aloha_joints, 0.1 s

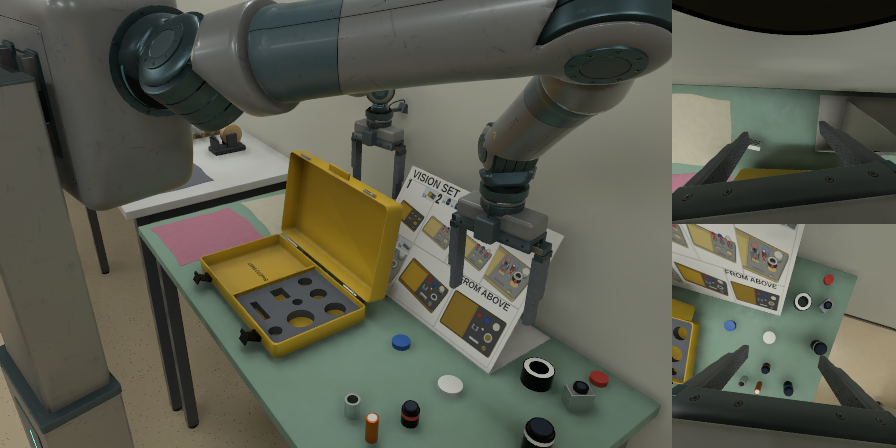R joints -42 111 9 123 -100 52 -130, 423 -483 232, 3 -3 -100, -6 -100 3, 128. L joints 78 8 -95 58 83 -78 52, 722 28 176, 0 0 -100, 0 -100 0, 128. Torso joints 911. Base. Camera -258 -808 743, 62 63 -47, 71 -70 1
[1.358, 0.140, -1.662, 1.018, 1.451, -1.357, 0.900, 1.00, -0.735, 1.937, 0.153, 2.155, -1.740, 0.909, -2.262, 1.00, 0.911, 0.000, 0.000, 0.000]

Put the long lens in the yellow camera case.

[1.358, 0.140, -1.662, 1.017, 1.451, -1.358, 0.900, 1.00, -0.594, 1.842, 0.032, 2.078, -1.761, 0.955, -2.341, 1.00, 0.911, 0.000, 0.000, 0.000]
